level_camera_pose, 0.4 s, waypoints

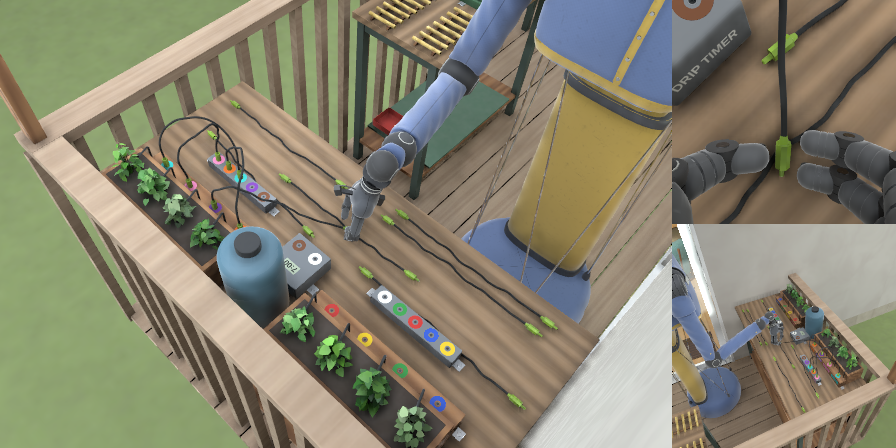R 32 1340 951, -29 96 2, 7 0 100, 24, tips 0 -24 159, 15 23 160, -15 22 160. Base. Camera 2195, 0 81 58, 100 0 0
R508835488471596502507500600024t500500500i500500500m500500500 B500500500

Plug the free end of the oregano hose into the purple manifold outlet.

R506842488471596502506500600024t500499500
